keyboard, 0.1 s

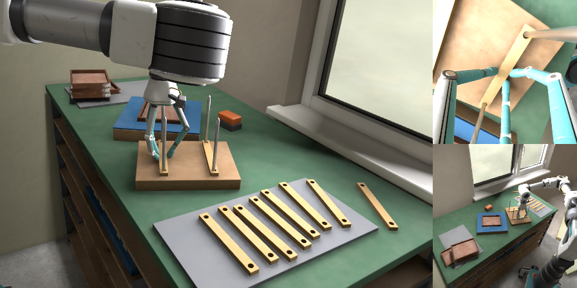R -106 449 833, 0 100 0, -99 0 -15, 20, tips 0 -19 199, 11 9 198, -11 9 198. Base. Camera 1290, 4 44 90, 100 -8 0

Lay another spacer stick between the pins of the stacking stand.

> z2 thumb 0 -5 1 index 1 4 0 middle -1 4 0
